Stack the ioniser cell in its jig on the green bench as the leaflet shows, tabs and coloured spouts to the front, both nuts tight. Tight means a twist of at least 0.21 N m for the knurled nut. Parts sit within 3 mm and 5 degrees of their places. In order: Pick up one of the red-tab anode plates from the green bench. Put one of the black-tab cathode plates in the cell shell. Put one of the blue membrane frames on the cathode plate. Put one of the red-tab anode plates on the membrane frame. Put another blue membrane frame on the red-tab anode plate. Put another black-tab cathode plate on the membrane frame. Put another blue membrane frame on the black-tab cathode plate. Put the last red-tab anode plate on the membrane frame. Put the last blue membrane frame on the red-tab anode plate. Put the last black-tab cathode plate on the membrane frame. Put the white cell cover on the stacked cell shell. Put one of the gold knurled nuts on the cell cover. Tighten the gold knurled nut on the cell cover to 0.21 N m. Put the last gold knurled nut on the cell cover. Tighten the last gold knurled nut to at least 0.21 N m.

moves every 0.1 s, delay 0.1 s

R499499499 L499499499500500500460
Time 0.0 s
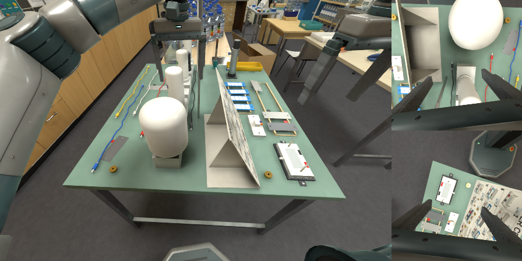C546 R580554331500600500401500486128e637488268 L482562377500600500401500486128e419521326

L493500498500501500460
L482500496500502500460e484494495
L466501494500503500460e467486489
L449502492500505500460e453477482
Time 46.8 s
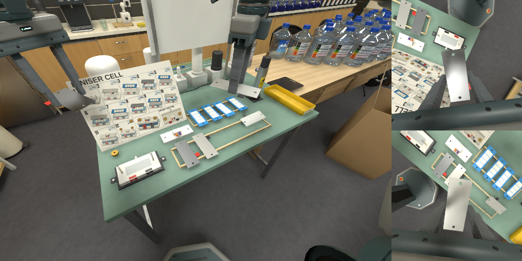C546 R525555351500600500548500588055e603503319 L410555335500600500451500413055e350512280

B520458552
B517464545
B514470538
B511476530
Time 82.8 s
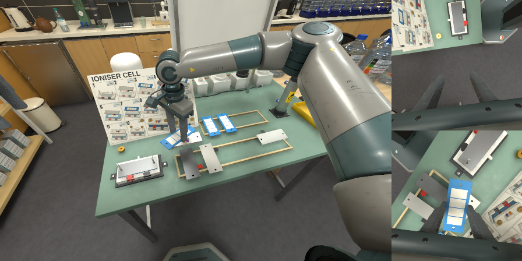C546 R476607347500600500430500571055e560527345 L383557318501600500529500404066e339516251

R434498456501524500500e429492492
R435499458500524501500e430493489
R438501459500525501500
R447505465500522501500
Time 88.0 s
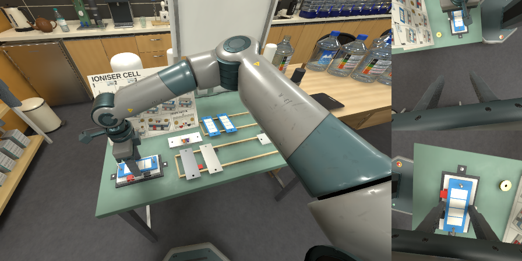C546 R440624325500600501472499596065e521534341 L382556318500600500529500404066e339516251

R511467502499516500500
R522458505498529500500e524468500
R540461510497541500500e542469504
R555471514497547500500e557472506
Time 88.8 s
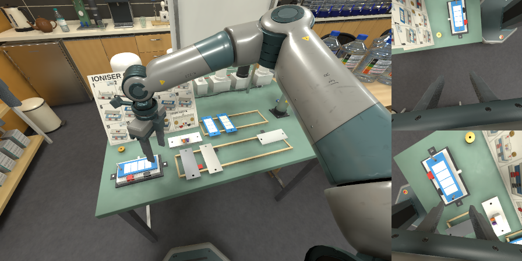C546 R465610332497600497543504590065e549520343 L382556318500600500529500404066e339516251

R575503520497542501500 L501499499
R574503521498542502500
R575503521498542502500
R574503521498542502500e577500483
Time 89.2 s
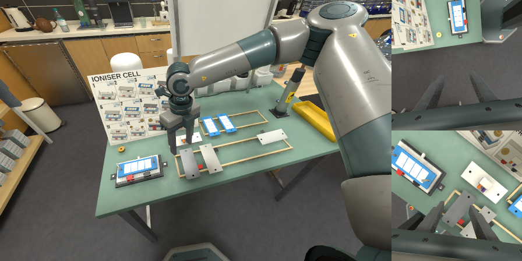C546 R484611338494600496574507567065e567519343 L382556318500600500529500404066e338516251

R575503521498542502500e575500478
R574503522499542502500
R574503522499542502500
R575503522500542502500
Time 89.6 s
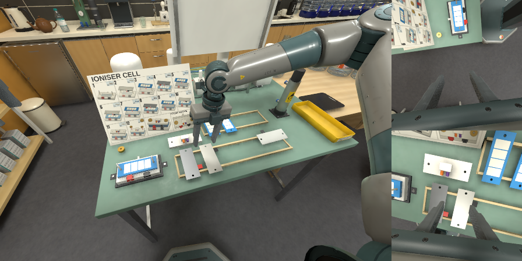C546 R509612346490599498597510523065e596519335 L382556318500600500529500404066e338516251

R575503522500542502500
R575503522500542502500e563509463
R575503523500542502500e559510461
R575503523501542502500e556511459
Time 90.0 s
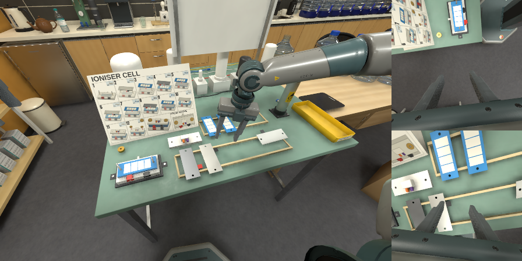C546 R531613353487599503597513480065e617522324 L382556318500600500529500404066e338516251

R575503523501543502500e551513459
R575503523502543502500e547515459
R576503523502543502500e541513460
R576504523502542502500
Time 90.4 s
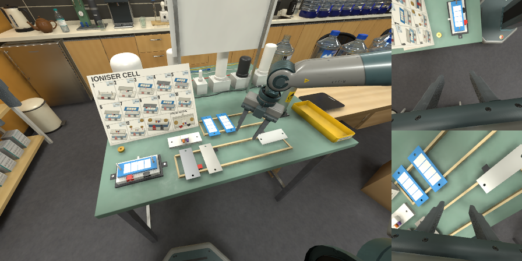C545 R551614360487599509581516444065e629525314 L382556318500600500529500404066e338516251

R574504522502543502500
R571505521502543501500e529525469
R559508517502537500500
R545511513502529500500
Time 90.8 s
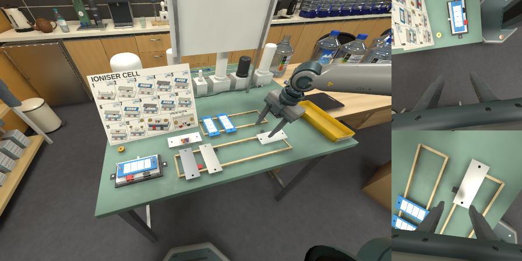C545 R575616368491598516545519412065e642533300 L382556318500600500529500404066e338516251

R528510508501518500500
hold
R505502501
hold
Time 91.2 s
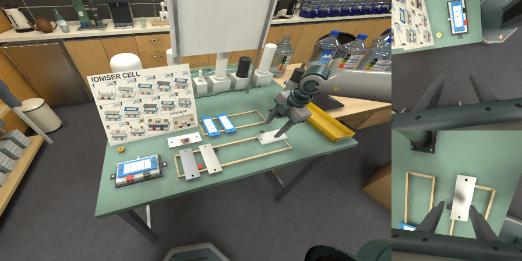C545 R582619370493598518530519407065e644536298 L382556318500600500529500404066e338516251

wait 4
R499499499
hold
hold
R499499499
hold
hold
R506506497499500499500
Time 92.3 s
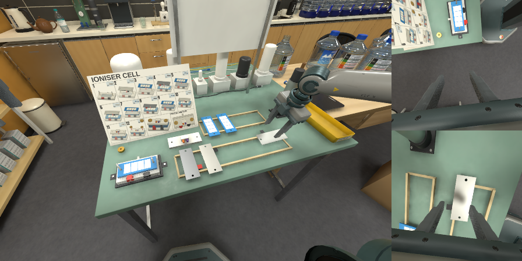C545 R581619370494598518530519407065e644536298 L382556318500600500529500404066e338516251

R511513496498501498500
R513522496
R510525497
R506522498
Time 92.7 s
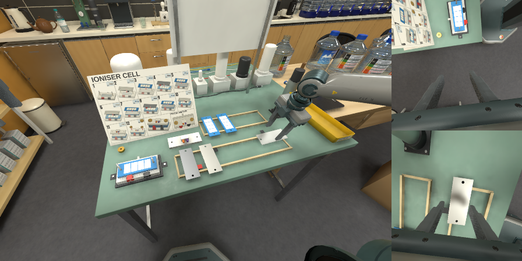C545 R584623369495598517530517406065e644537298 L382556318500600500529500404066e338516251

R502516499
R500510499
R500507499
hold
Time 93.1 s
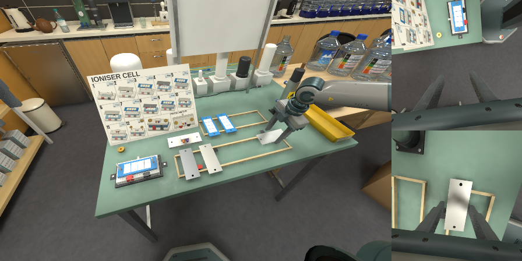C545 R585629369496599517530517406065e645539298 L382556318500600500529500404066e338516251

hold
hold
hold
R500499499500500500479
hold
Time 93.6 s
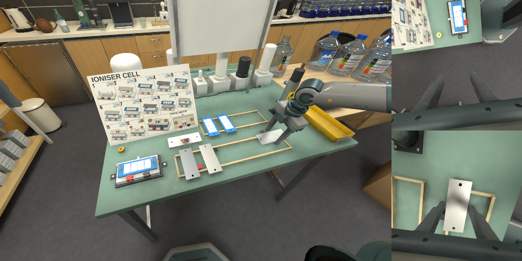C545 R585630369496599517530517406065e645540298 L382556318500600500529500404066e338516251

hold
hold
R500497499
R499489499500497500500
R498478499500494500500e500491498
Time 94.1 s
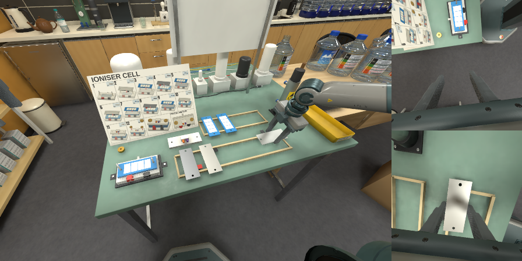C545 R585629369496599516530517406055e644540298 L382556318500600500529500404066e338516251

R493463497499484500500e499486498
R487452495499473500500e498482498
R474450491498464499500
R462456487498459499500
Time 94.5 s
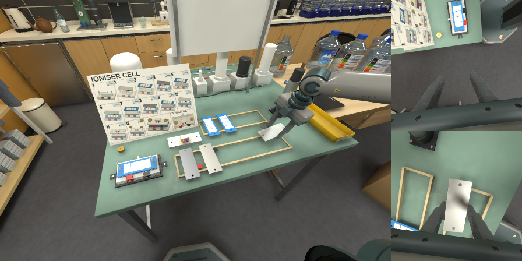C545 R583619369493599515546517413055e645536297 L382555318500600500529500404066e338516251

R448468482498457498500
R438480479498457498500
R430489477498458498500e468482537
R427495476498459498500e463483541
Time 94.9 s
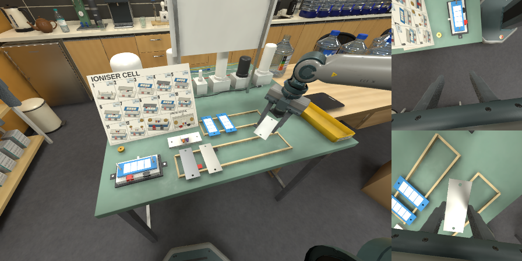C545 R565609363490599508582513445055e638529305 L382555318500600500529500404066e338516251

R426497476498459498500e458483543
R426499476499460499500e454486543
R426499475499460499500e450487543
R427499476499460499500e446489543
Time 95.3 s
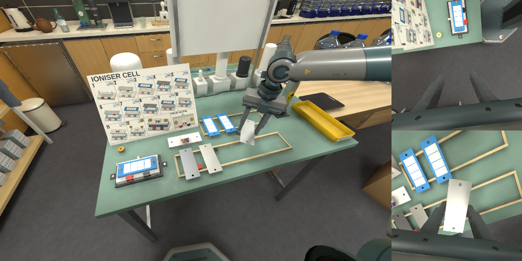C545 R543609356490599502598510484055e625524318 L382555318500600500529500404066e338516251

R427499475500460498500e442490542
R427499476500460498500e437492541
R427499476500460498500e433494539
R427498476500460499500e429496536
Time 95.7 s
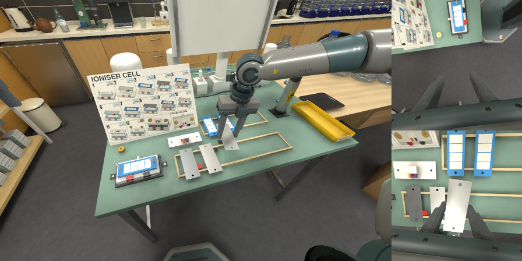C546 R524609350492600499598508520055e611522327 L382556318500600500529500404066e338516251

R427499476500460499500e428496532
R427499476501460499500
R428499477501461499500
R428499477501461499500
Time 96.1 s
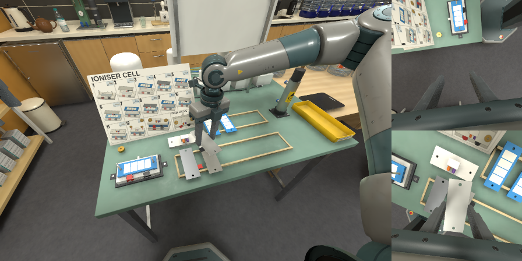C546 R499608342496600496578505563055e584519339 L382555318500600500529500404066e338516251

R428499477501460499500
R427499477502460500500e422504512
R428499477502460500500e421503507
R428499477502460500500e422505503
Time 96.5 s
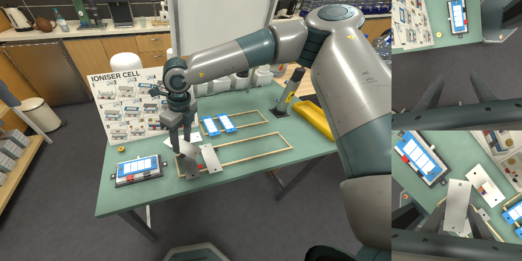C546 R480608336499600496550504587055e566520343 L382555318500600500529500404066e338516251

R428498478502460500500
R427498478502460501500
R430500479502460501500
R435503480502460501500
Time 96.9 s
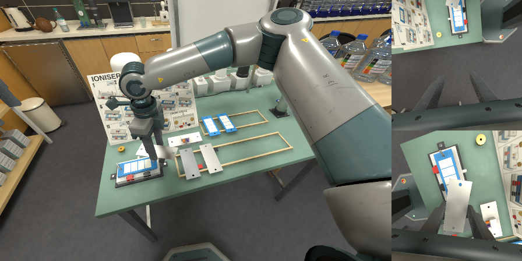C546 R455608329501600498505502600055e537523343 L382555318500600500529500404066e339516251

R449507484502466501500
R464510488502475501500
R480509493501485501500
hold
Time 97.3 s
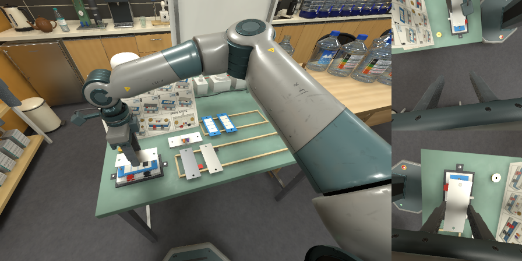C545 R442611325501600500474500597055e524527340 L383555318500600500529500404066e339516251

hold
hold
hold
hold
hold
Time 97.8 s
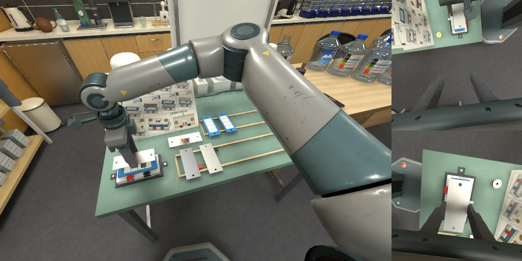C546 R441612325500600500472500596055e523528340 L382555318500600500529500404066e339516251

hold
R502499499
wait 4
R501500500
R500502500501500501500
R500504500
R500506500
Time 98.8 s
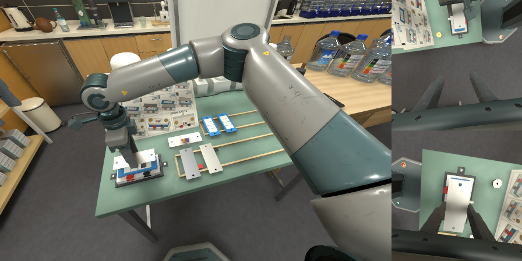C546 R441612325500600500472500596055e523528340 L382555318500600500529500404066e339516251

R500506500497500500500
R501506500493500498500
R501505500489500497500
R501505501487500497500
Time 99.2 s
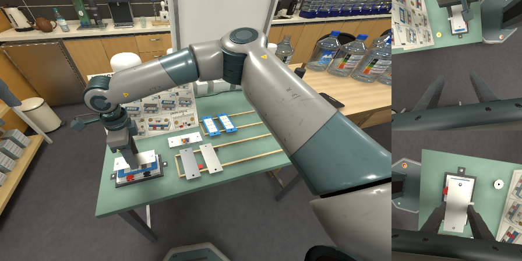C545 R440614325501600497472503596055e523530341 L382555318500600500529500404066e339516251

R501505501488500497500
R501506501
R501506501
R501507501501500500500
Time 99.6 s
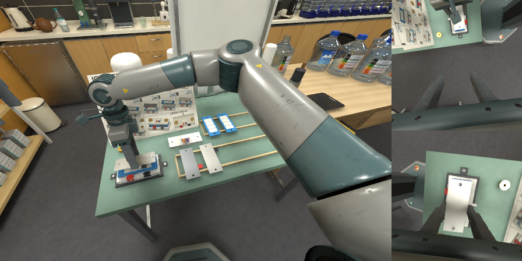C545 R440616325504599484472517595055e522536342 L382555318500600500529500404066e339516251

R501507500504500501500
R501507500507500502500
R501506500509500503500
R501505499510500503500
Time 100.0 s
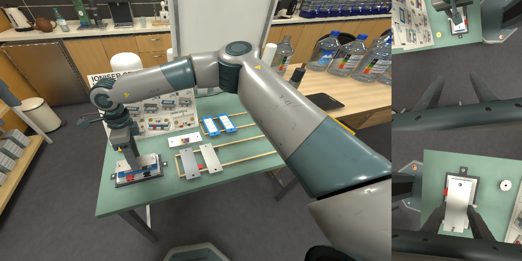C545 R440619325503599489472511595055e522536342 L382555318500600500529500404066e339516251

R501505499510500503500
R501506499509500503500
R502506499
R502506499504500501500e498497499
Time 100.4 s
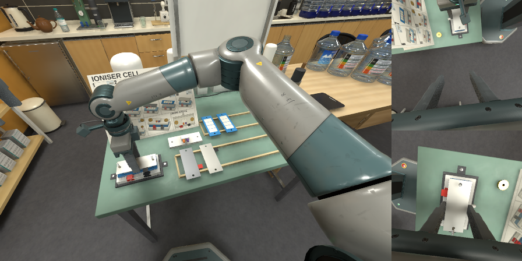C545 R440621325500600499472501596055e522534341 L382555318500600500529500404066e339516251

R502506499
R502505499
hold
hold
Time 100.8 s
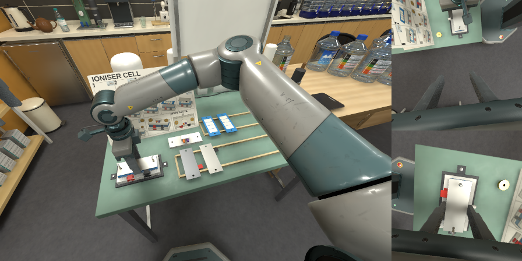C545 R441623325500600500472500596055e522534341 L382556318500600500529500404066e339516251

R501500499
hold
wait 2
R501499499500500500510
hold
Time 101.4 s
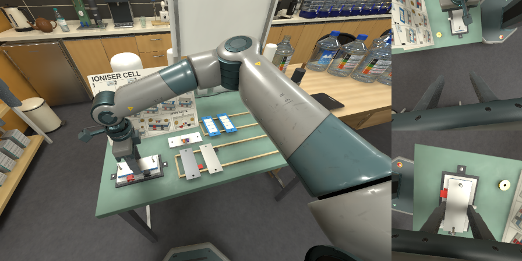C545 R440623325500600500472500596055e521534341 L383556318500600500529500404066e339516251

hold
hold
R501495499500499500500
R502486500500498500500
R504476502500495500500
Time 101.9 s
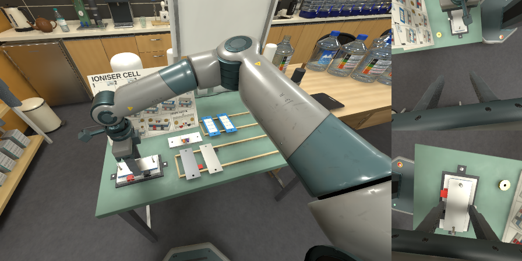C546 R440622325500600500471500596065e522533341 L382556318500600500529500404066e339516251

R511466506500489500500
R520464512500483500500
R530469519500478500500
R539479526500475500500
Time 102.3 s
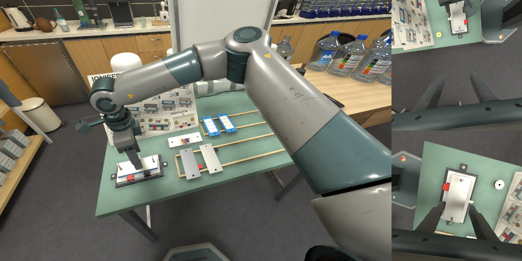C545 R444614327500600500461500592065e525529341 L383556318500600500529500404066e339516251

R548489532500474500500
R554496537500474500500
R559500540500474500500
R561503541500474500500e560508506
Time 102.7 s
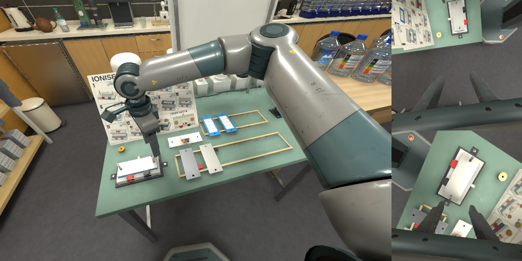C546 R459610338499600500435499576065e544529345 L382556318500600500529500404066e339516251

R562504542500474500500
R563504542501474499500
R563504542501474499500
R563504543501474499500
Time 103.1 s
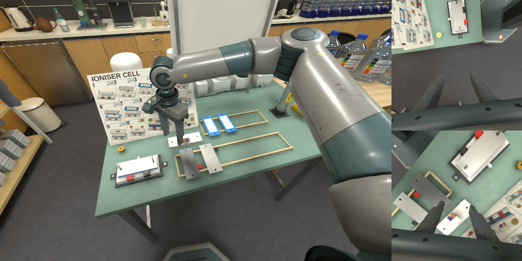C546 R475611350499600500419499558065e558531346 L382555318500600500529500404066e339516251

R563504543500474499500
R563504543500474499500
R563504543500474500500e548508491
R563504542501474500500e545508490
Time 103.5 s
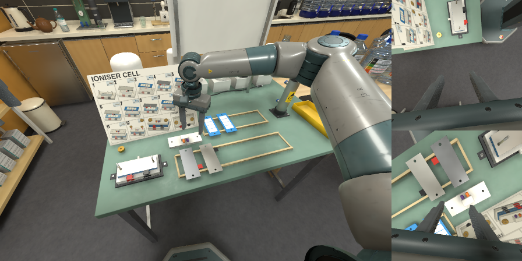C546 R496613365499600500405500531065e578535344 L382555318500600500529500404066e338516251

R563504543501474500500
R563504542501473499500
R563504543501473499500
R562504541500474499500
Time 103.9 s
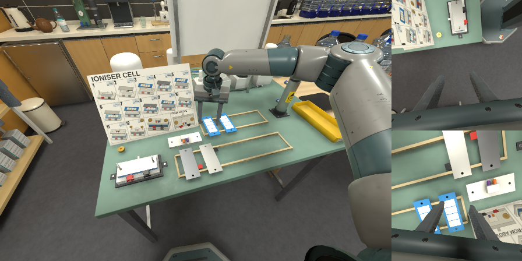C546 R512614377499600500400499507065e588537342 L382556318500600500529500404066e338516251

R558505539500474500500
R550507533501476500500
R539510525501481500500
R527511517501487499500
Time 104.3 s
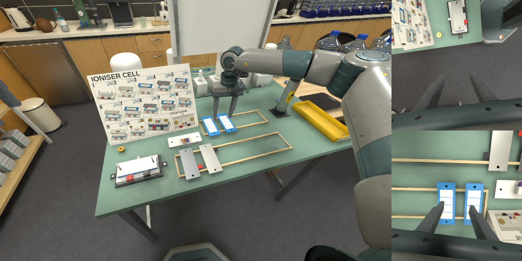C546 R530616389499600500402499479065e599541338 L382555318500600500529500404066e338516251

R515509509501492499500
hold
R503501501
hold
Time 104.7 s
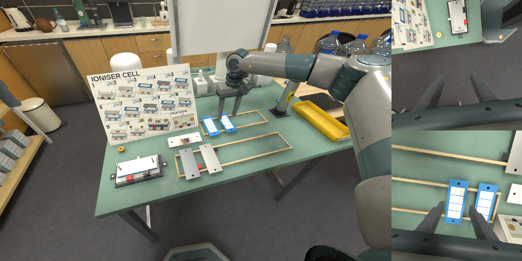C546 R534619392500600500404500472065e600542338 L382556318500600500529500404066e338516251

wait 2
R501507500
R502514500
R502521500499501500500
R502523500e495510503
